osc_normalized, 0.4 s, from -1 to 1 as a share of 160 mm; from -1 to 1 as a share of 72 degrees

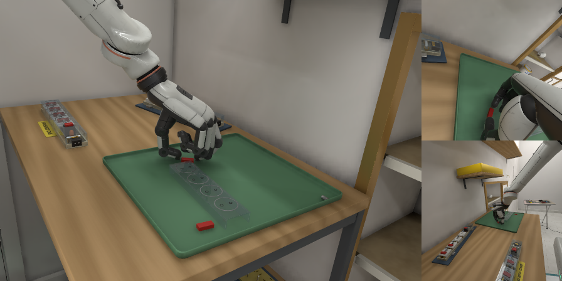R 569 -129 7, -1 0 -100, 85 -53 -1, 13, tips 25 42 155, 25 91 157, 9 62 105, -14 57 94, -31 55 85. Camera 207 -762 365, 51 77 -38, 85 -53 8

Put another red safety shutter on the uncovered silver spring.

[0.000, 0.000, 0.000, 0.000, 0.000, 0.000, 0.90, 0.000, -0.007, -0.005, 0.000, -0.005, -0.004, 0.000, 0.000, 0.000, 0.000, -0.001, -0.006, 0.000, 0.000, 0.000]
